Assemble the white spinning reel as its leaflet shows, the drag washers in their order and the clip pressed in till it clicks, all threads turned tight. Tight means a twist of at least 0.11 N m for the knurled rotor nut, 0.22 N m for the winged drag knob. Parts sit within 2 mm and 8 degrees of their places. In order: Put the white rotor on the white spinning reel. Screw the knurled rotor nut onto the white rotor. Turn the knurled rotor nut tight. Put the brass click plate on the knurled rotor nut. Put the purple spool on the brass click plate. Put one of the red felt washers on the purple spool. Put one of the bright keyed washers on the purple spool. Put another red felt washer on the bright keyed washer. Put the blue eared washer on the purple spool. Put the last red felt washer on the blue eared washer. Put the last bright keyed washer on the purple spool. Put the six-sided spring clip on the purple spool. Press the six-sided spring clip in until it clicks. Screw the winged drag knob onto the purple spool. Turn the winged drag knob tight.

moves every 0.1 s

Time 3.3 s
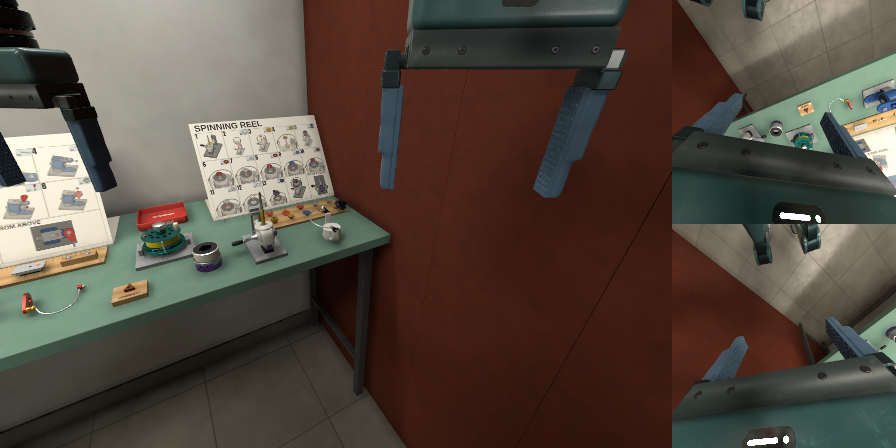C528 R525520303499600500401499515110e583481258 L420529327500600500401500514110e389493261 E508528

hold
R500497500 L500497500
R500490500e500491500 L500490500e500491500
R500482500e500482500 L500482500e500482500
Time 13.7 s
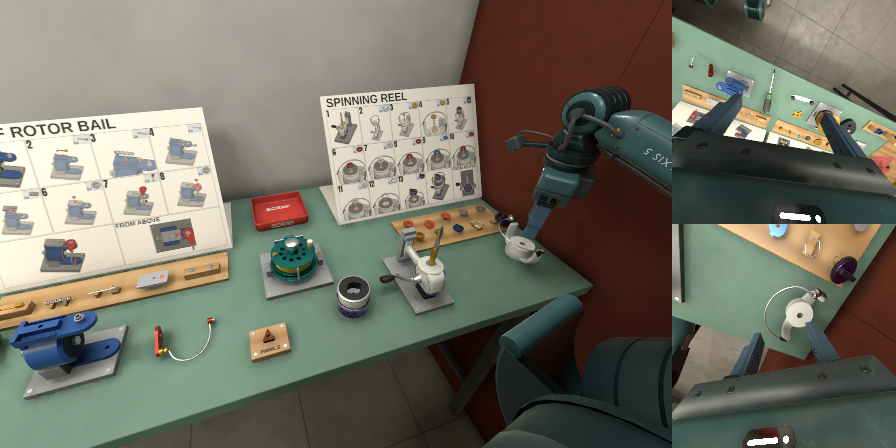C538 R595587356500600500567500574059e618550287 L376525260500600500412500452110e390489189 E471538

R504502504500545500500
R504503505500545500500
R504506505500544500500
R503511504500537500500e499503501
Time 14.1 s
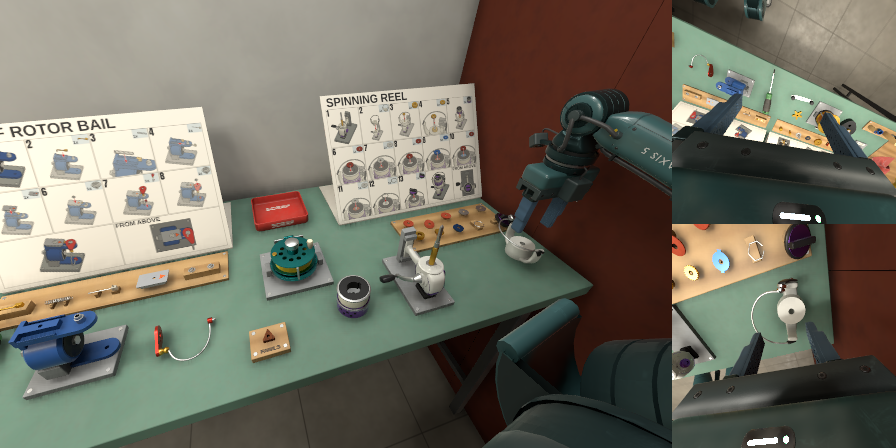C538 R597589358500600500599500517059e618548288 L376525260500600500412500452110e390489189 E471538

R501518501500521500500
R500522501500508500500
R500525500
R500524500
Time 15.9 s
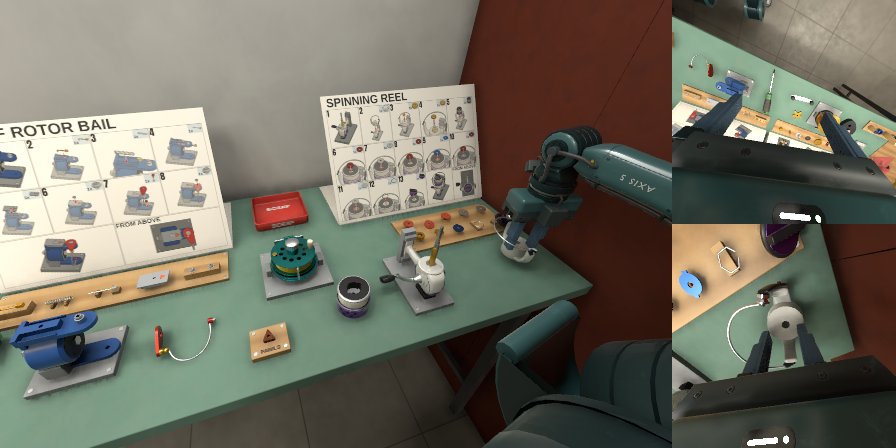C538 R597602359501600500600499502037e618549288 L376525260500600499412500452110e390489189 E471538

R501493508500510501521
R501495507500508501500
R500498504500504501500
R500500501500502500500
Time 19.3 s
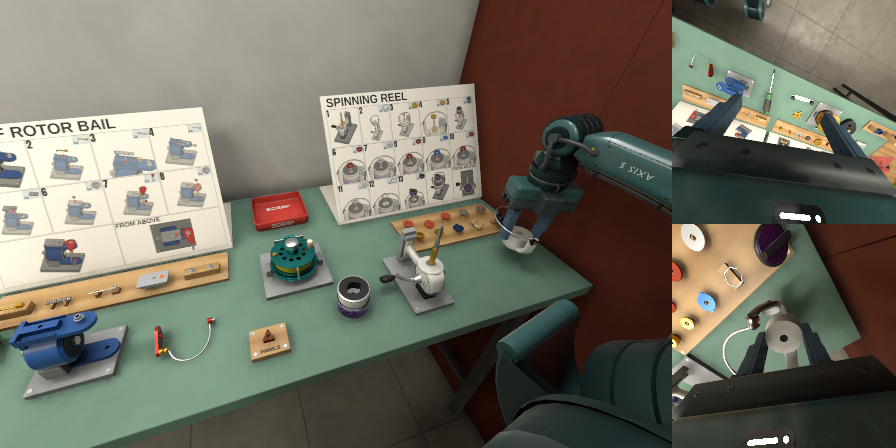C538 R594596360500600500598500482046e618548290 L376525260500600499412500452110e390489189 E471538

R466459486500522500500
R464460485500522500500
R464461485499522500500
R464461485499522500500
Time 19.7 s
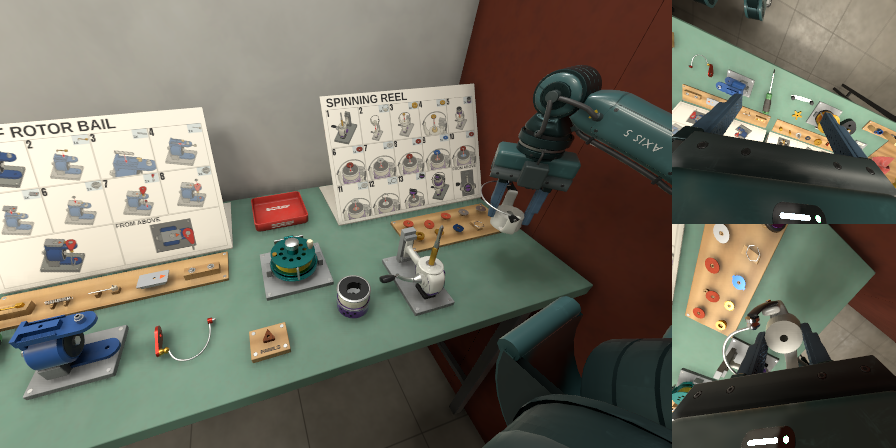C538 R578578354500600500587500451046e616545293 L376525260500600499412500452110e390489189 E471538

R463461485499523500500
R461463484500524500500
R457471482500524500500
R453480481500524501500
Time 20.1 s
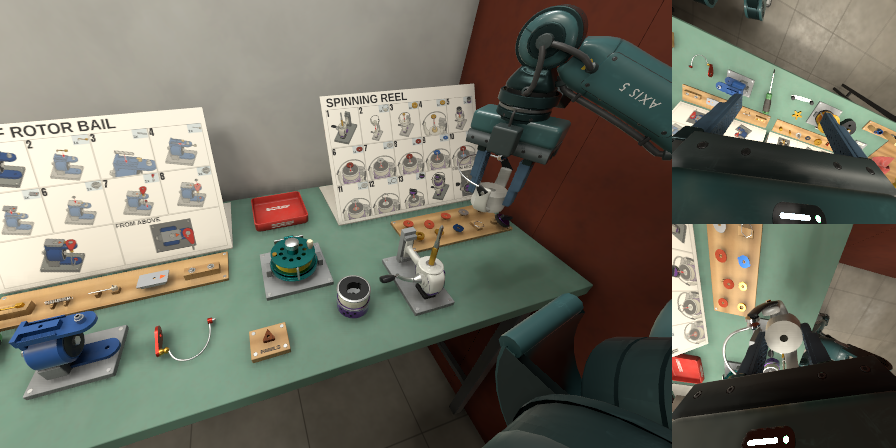C538 R561563347501600501564500423046e612538302 L376525260500600499412500452110e390489189 E471538

R451491480499524501500e484478518
R451499479499523500500
R459502483500519500500
R469504487499513501500
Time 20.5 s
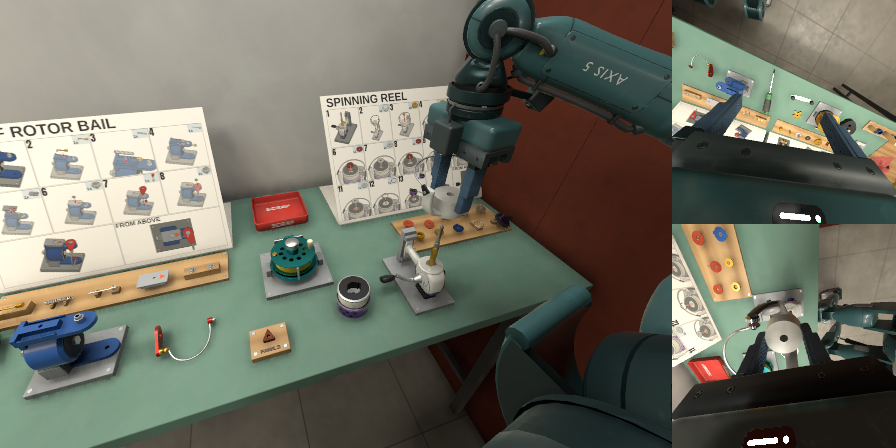C538 R541561339501600501536500407046e605529309 L376525260500600499412500452110e390489189 E471538

R481503493499507501500
R492501497500503501500
hold
R499500500
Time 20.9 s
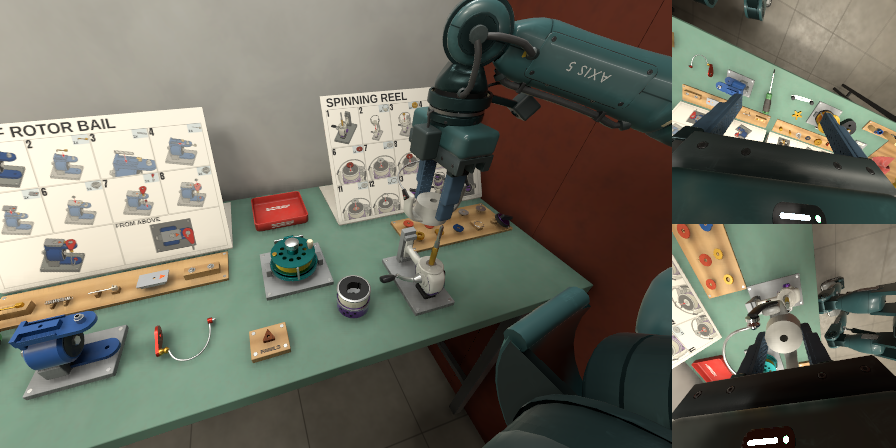C538 R535561337500600500529500404046e603527311 L376525260500600499412500452110e390489189 E471538

R499500500500500500500
hold
hold
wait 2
R508501499
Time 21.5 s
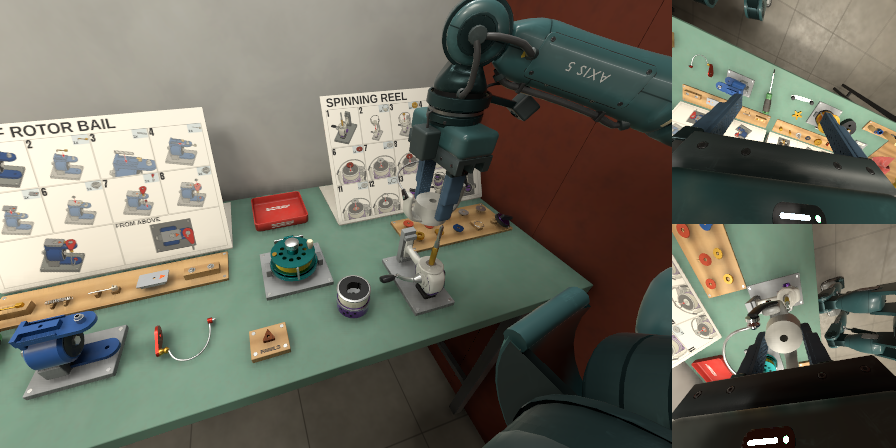C538 R535562337500600500529500404046e602527311 L376525260500600500412500452110e390489189 E471538

R515503497
R514505497
R509506498
R504508499
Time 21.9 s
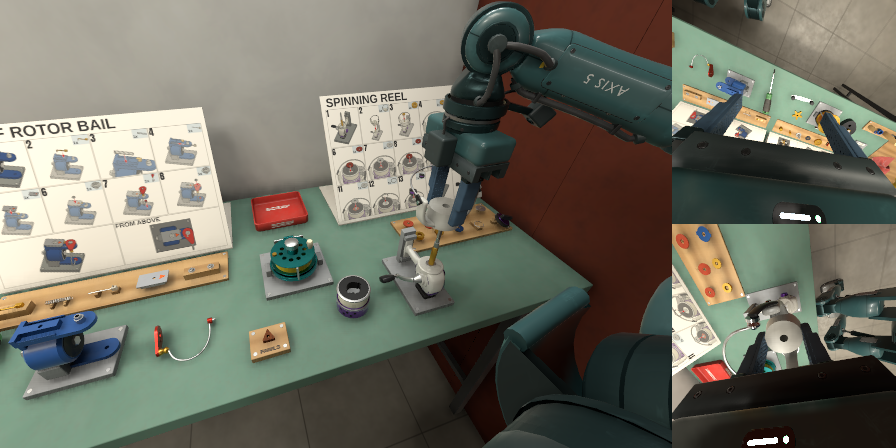C538 R541564336500600500529500404046e606531308 L376525260500600500412500452110e390489189 E471538

R501511500
R500515500
R500518500
R500518500
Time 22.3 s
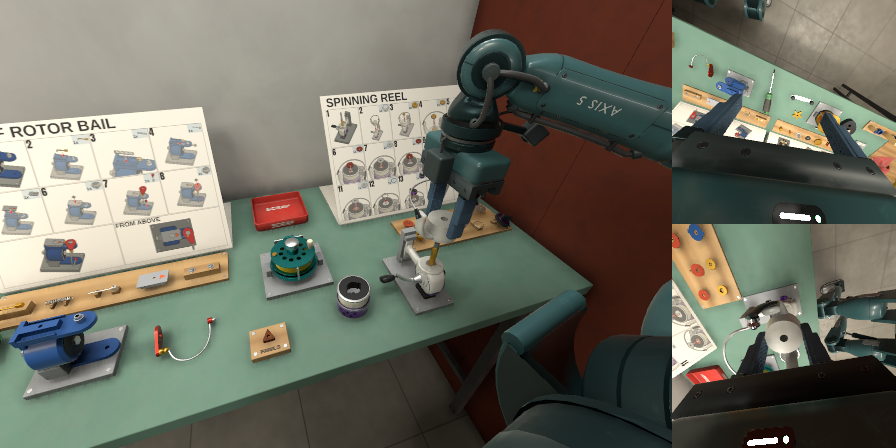C538 R541570336500600500529500404046e607533307 L376525260500600500412500452110e390489189 E471538

R500516500
R500512500
R500508500
hold
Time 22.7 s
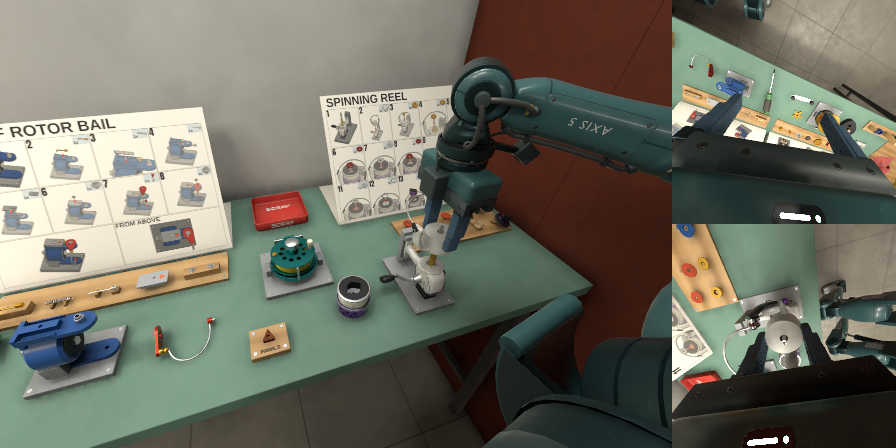C538 R541576336500600500529500404046e608535306 L376525260500600500412500452110e390489189 E471538

hold
hold
R500508500
R500517500
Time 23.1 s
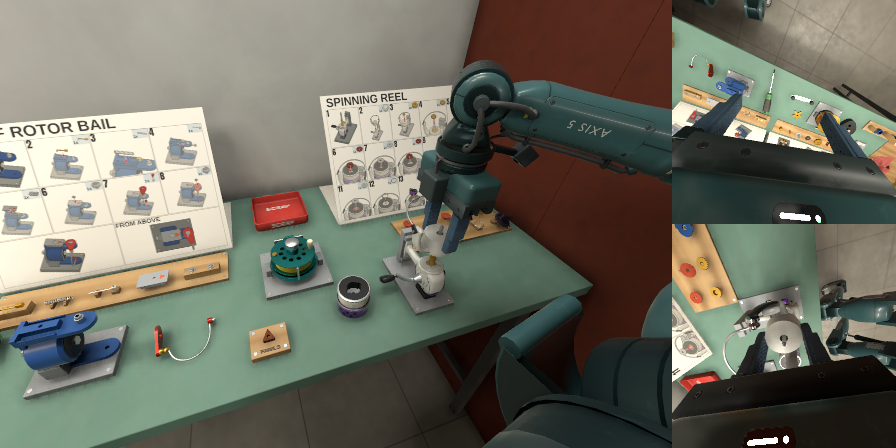C538 R541577336500600500529500404046e608535306 L376525260500600500412500452110e390489189 E471538

R500519500
R500517500
R500513500
R500508500
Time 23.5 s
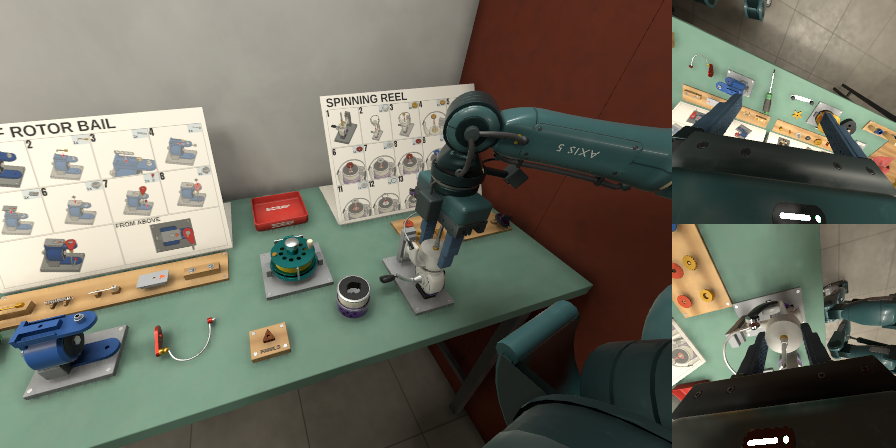C538 R541585336500600500529500404046e609537306 L376525260500600500412500452110e390489189 E471538

hold
R500501500
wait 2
R500502500500500500512
hold
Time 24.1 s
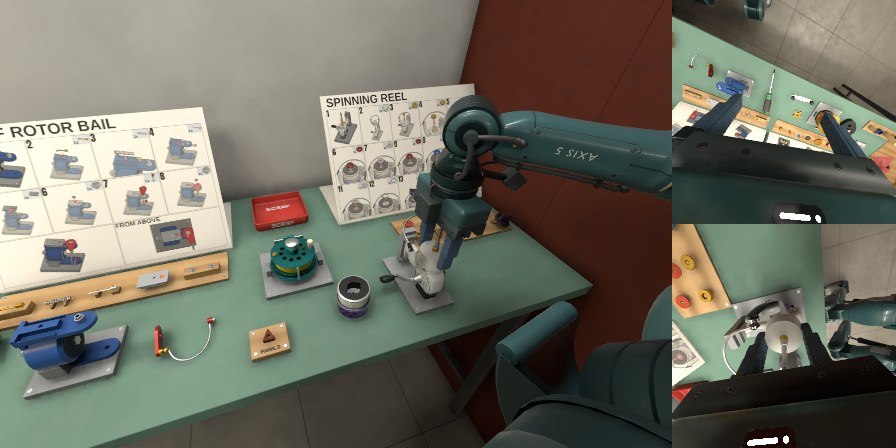C538 R541586336500600500529500404051e609537306 L376525260500600500412500452110e390489189 E471538

hold
hold
R500492500
R500480500
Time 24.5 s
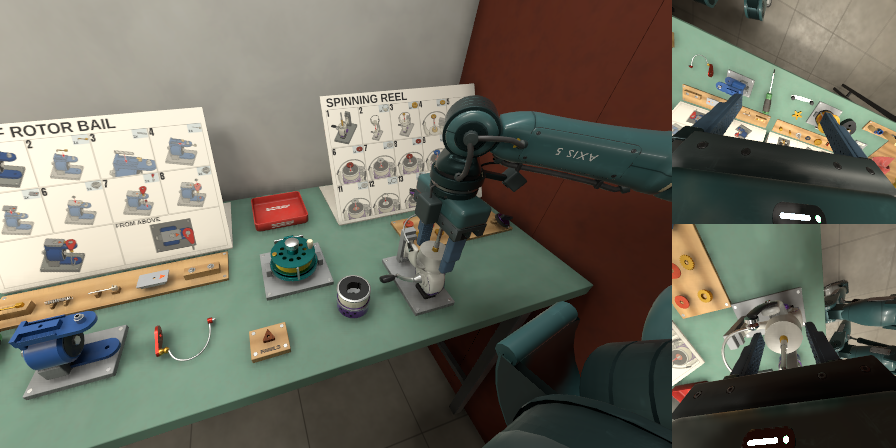C538 R541585336500600500529500404058e609537305 L376525260500600500412500452110e390489189 E471538

R500468500
R500457500
R500451500500495500497e492483506
R500449500500487500500e492480506
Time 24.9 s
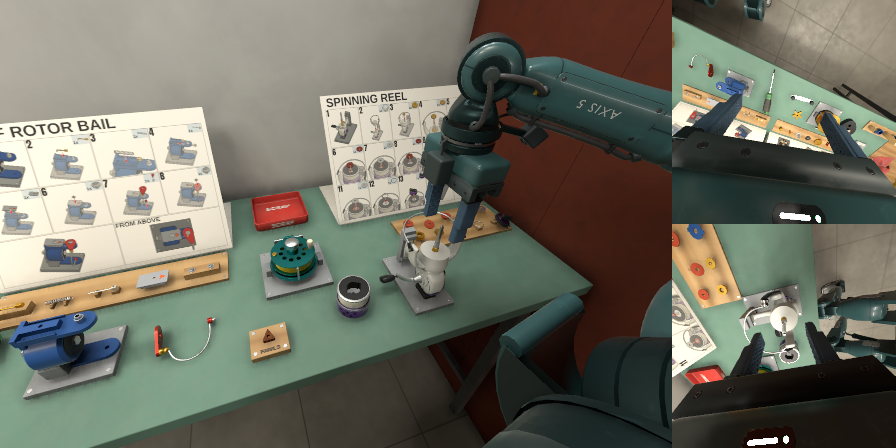C538 R541567336500600500532500405055e607533307 L376525260500600499412500452110e390489189 E471538

R500448500500479499500
R500449501499475499500
R501452508499471500495e489473504
R504456518500466500500e489465498
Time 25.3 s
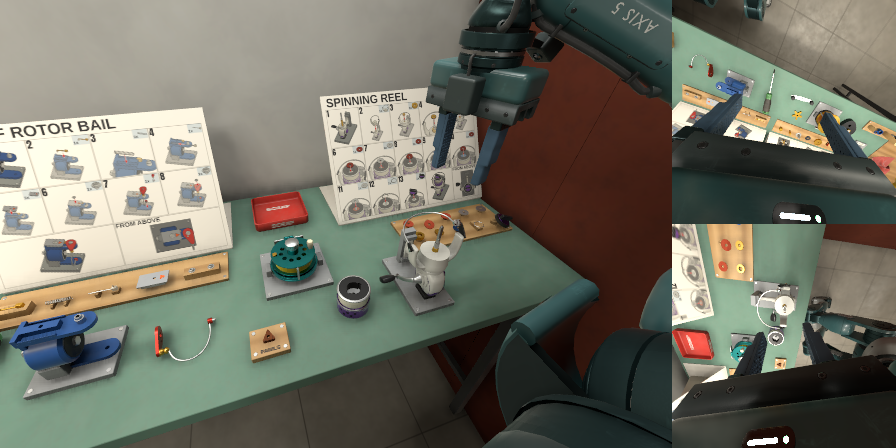C538 R541545337500600500565500424050e602523310 L376525260500600499412500452110e390489189 E471538

R507467530500466500500e489469498
R509481542500468500500e486480504
R510494550500468500495e485489509
R510504550501469500500
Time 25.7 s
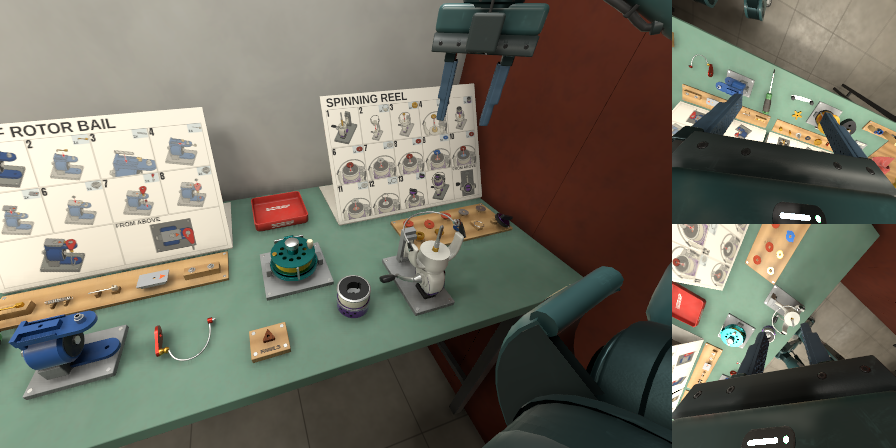C538 R545534354500600499593500464045e597512311 L376525260500600500412500452110e390489189 E471538

R509515546501468500496
R507530537501465500500
R505543525501465500500
R503551512501469500500
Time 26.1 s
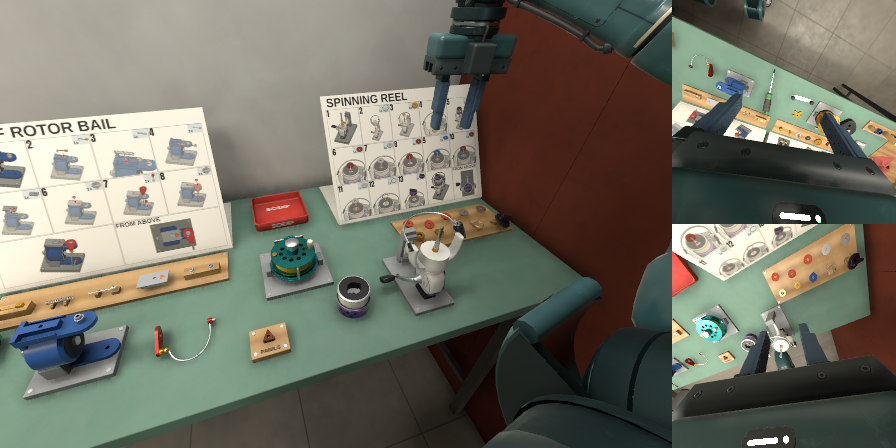C538 R548546370500600499599500515041e593516316 L376525260500600500412500452110e390489189 E471538

R501553504501471500496
R500553501500472500500e510518498
R500552500500473500497e508515498
R500552500500473500500e507516498
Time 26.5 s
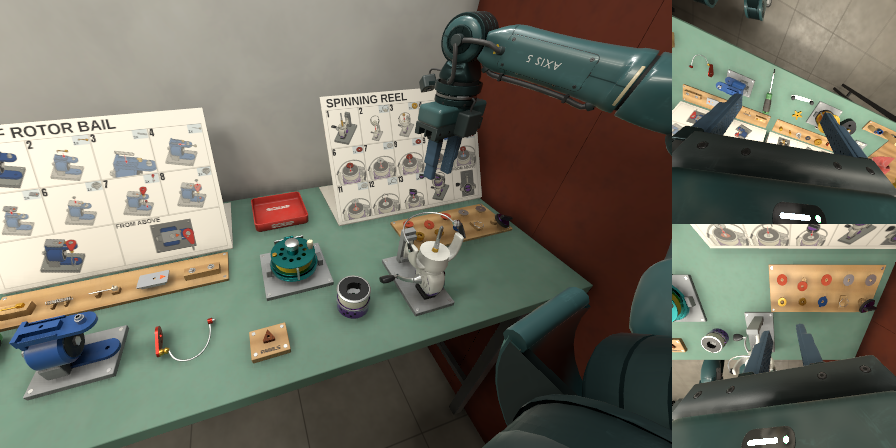C538 R549569371500600500584500555034e597524316 L376525260500600500412500452110e390489189 E471538

R500552500500473500500e505515499
R500552500500473501500e503515501
R499547500500475501496e502512501
R500537500501480501500e500506501
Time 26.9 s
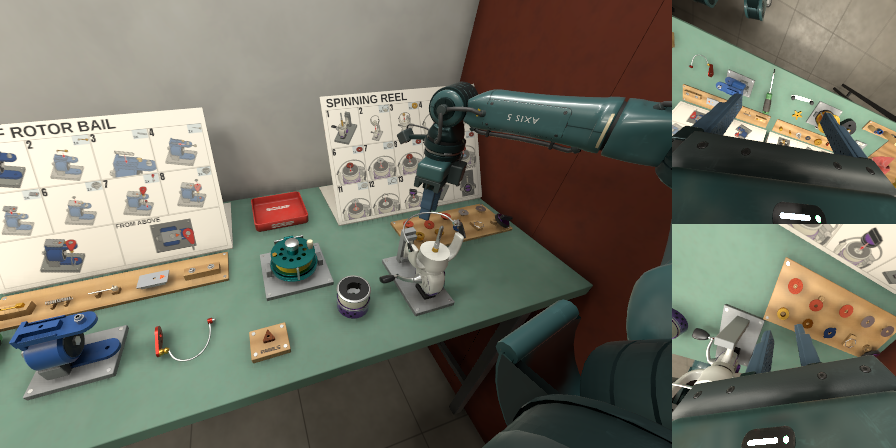C538 R548592371500600499555500583030e598530316 L376525260500600500412500452110e390489189 E471538

R500526500501486500500e500506501
R499513500500493500500e500506501
R500506500500497500500
hold
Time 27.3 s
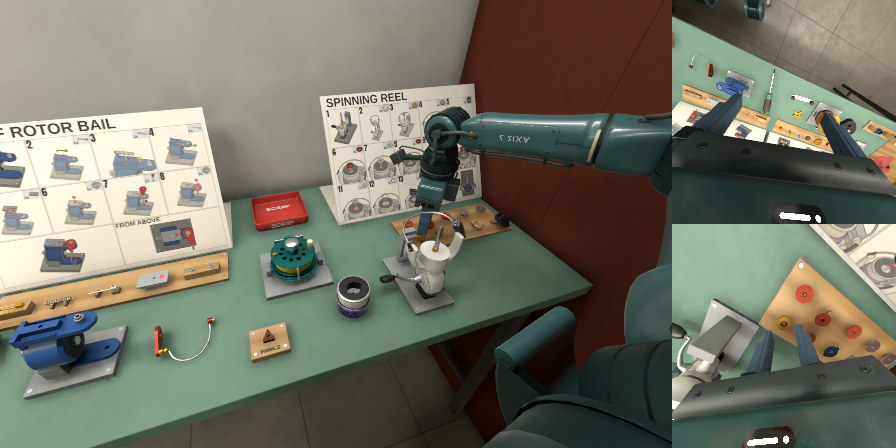C538 R549599371500600500543500590030e598532317 L376525260500600499412500452110e390489189 E471538

hold
hold
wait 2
R498508501
R496515501
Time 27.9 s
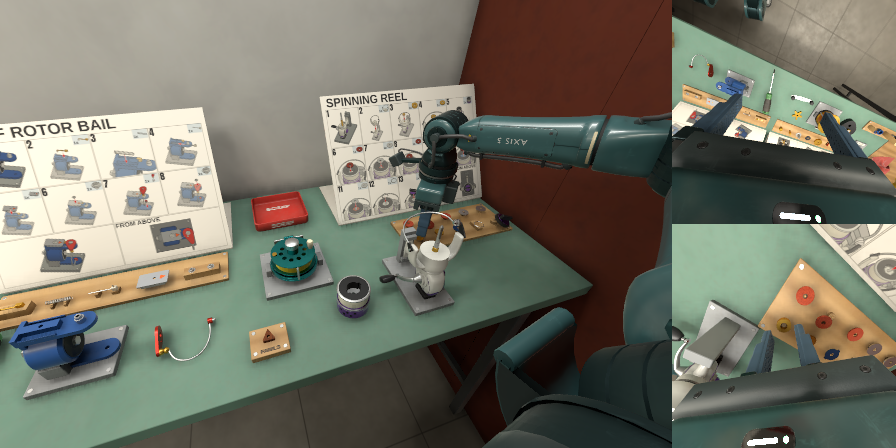C538 R548601371500600500543500590030e598532317 L376525260500600500412500452110e390489189 E471538

R497516501
R499512501
R500506501
R500502500
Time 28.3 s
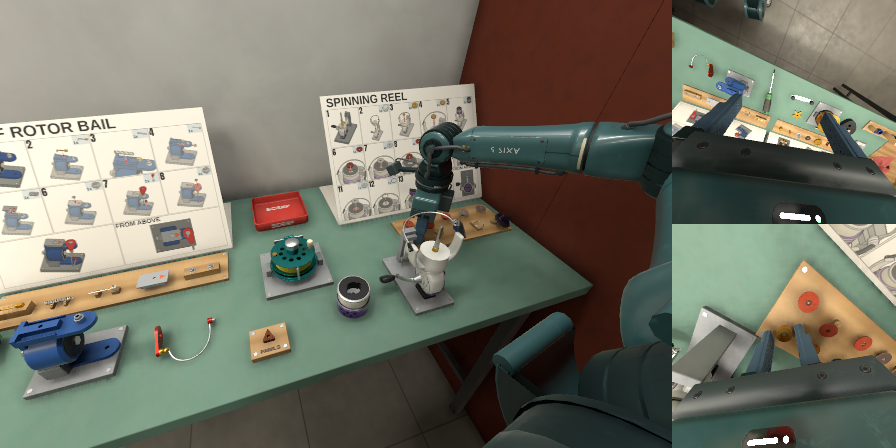C538 R548606372500600500543500590030e597533318 L376525260500600500412500452110e390489189 E471538

hold
R500500500500500500482
hold
hold
hold
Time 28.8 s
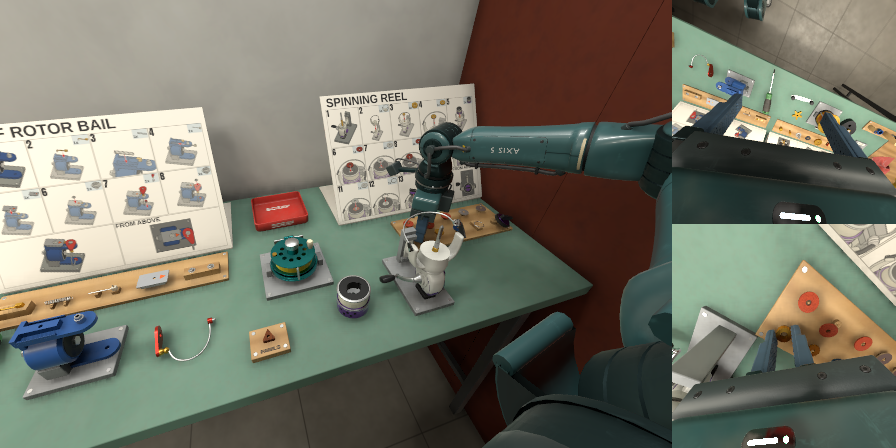C538 R548606372500600500543500590021e597533318 L376525260500600500412500452110e390489189 E471538

hold
hold
R499488498500495500500
R499474496500488500500
R498465491500475500500
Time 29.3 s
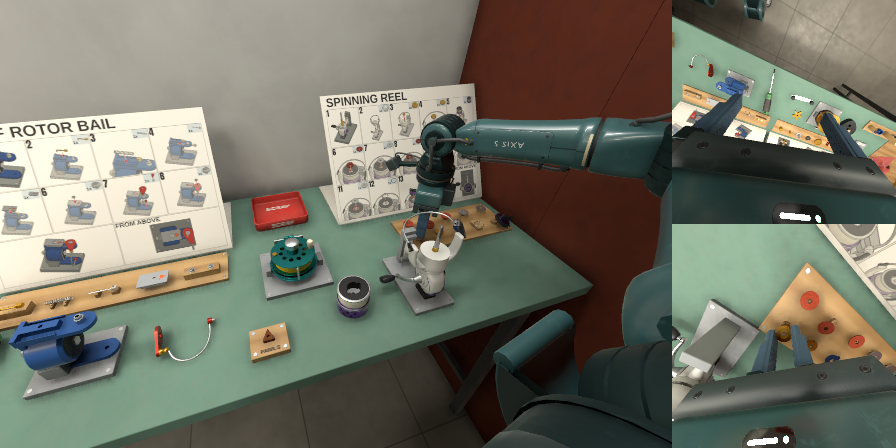C538 R547600371500600500535499594021e598533317 L376525260500600499412500452110e390489189 E471538

R498461487499462500500
R498458485499457500500
R497459484500457500500
R497461482500456500500e504491494
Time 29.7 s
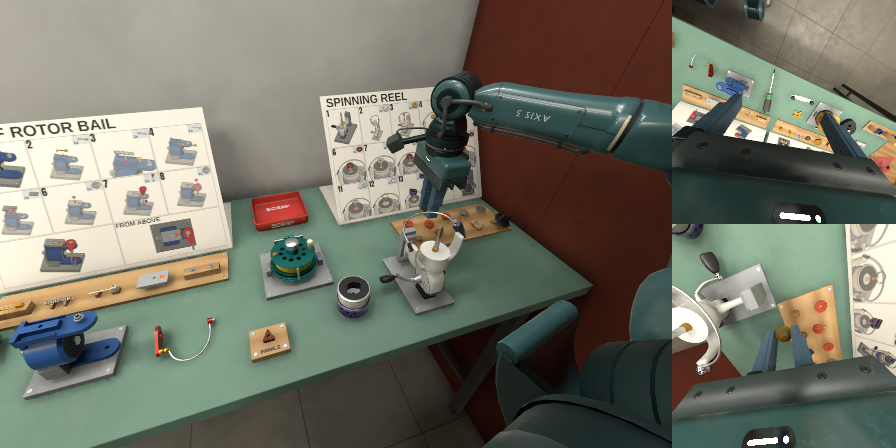C538 R546582364500600501474499597021e601531314 L376525260500600499412500452110e390489189 E471538

R497463481499455500500
R495469477499456500500
R495477472500456499500
R494484468500455499500
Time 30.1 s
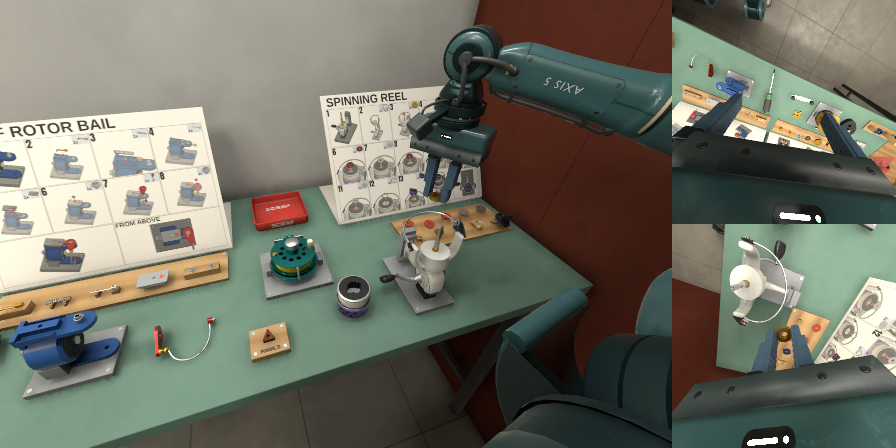C538 R544568354500600501419499558021e603529311 L376525260500600499412500452110e390489189 E471538

R493490465499456500500
R494495468499464500500
R496499473499473500500
R497500483499484500500
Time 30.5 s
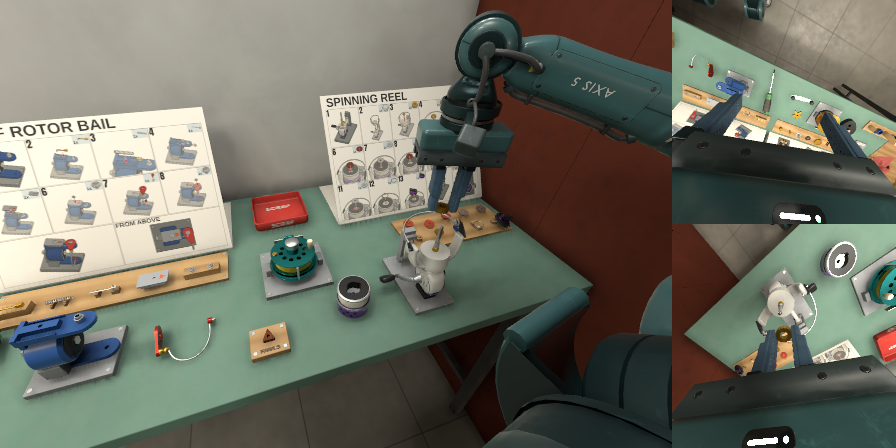C538 R541565340500600500400500506021e606531308 L376525260500600499412500452110e390489190 E471538

R498500493500493500500
R499500499500498500500
hold
R500500500
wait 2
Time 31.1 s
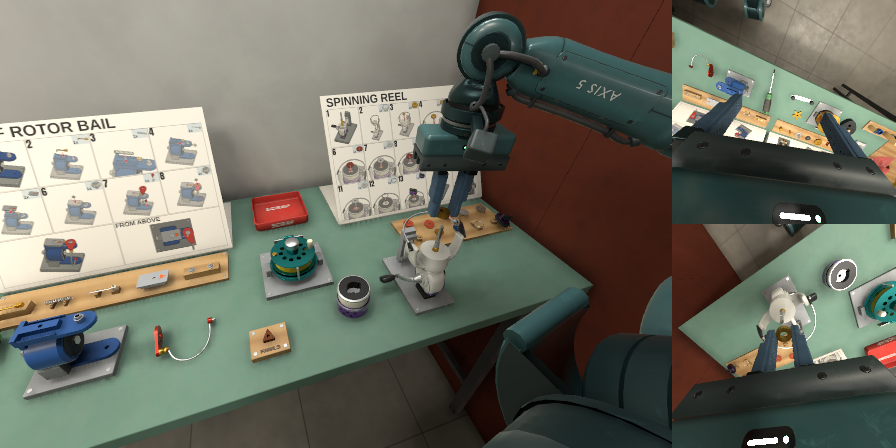C538 R541565338500600500400500500021e606531308 L376525260500600500412500452110e390489189 E471538

hold
hold
R500505495
R501509491
R501510494
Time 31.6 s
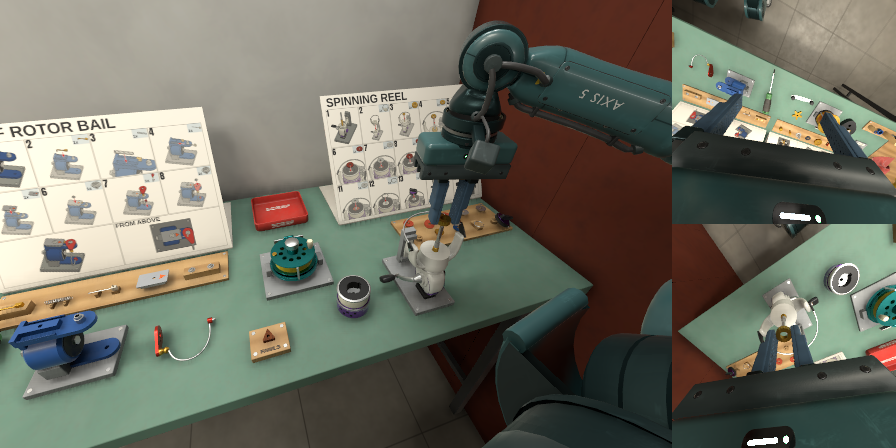C538 R541568336500600500400500500021e607532307 L376525260500600500412500452110e390489189 E471538

R500511498
R500516500
R500520500
R500521500
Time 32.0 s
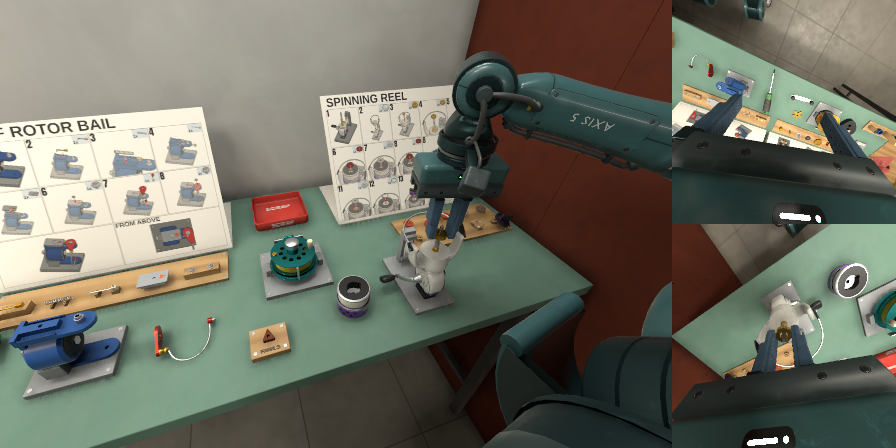C538 R541575336500600500400500500021e608535306 L376525260500600500412500452110e390489189 E471538

R500519500
R500514500
R500509500500500501500
hold
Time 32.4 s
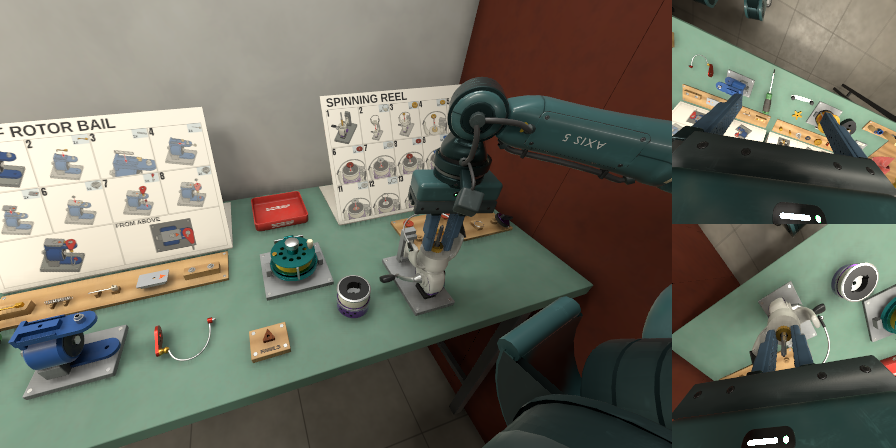C538 R541581336499600500400499500021e609536306 L376525260500600500412500452110e390489189 E471538

R500501500
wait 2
R500501500500524500500
R500501500500548500500
R500501500500557500500
